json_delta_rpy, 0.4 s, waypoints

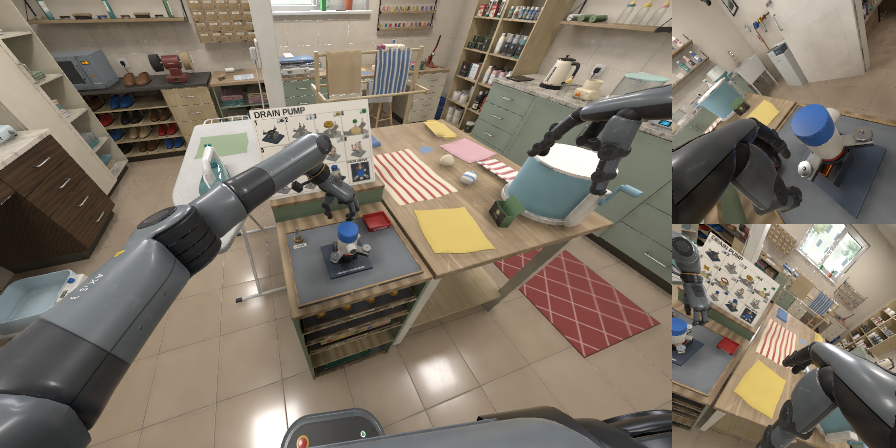R 422 -436 417, 0 0 -100, 100 0 0, 96, tips 17 -13 122, 29 106 123, 6 107 125, -13 40 67. L 634 -77 138, 0 1 -100, 23 97 0, 40, tips 17 -17 124, 26 -73 125, 6 -72 124, -13 -40 67. Base. Head -6 46. Camera 131 -9 619, 70 -8 -71, -11 -99 0

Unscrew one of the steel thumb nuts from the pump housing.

{"right": {"position": {"x": -0.1, "y": 0.0, "z": -0.1}, "thumb": {"thumb_x": 0.0, "thumb_y": 0.3, "thumb_z": 0.1}, "ring": {"ring_x": 0.1, "ring_y": -0.2, "ring_z": 0.3}}, "left": {"position": {"x": -0.1, "y": -0.4, "z": 0.1}, "grip": 0.37, "thumb": {"thumb_x": 0.0, "thumb_y": -4.0, "thumb_z": 0.0}, "index": {"index_x": 0.1, "index_y": 0.5, "index_z": 0.1}, "middle": {"middle_x": 0.0, "middle_y": -0.2, "middle_z": 0.3}, "ring": {"ring_x": 0.0, "ring_y": 0.0, "ring_z": 1.2}}, "head": {"pan": -0.1, "tilt": -0.1}}
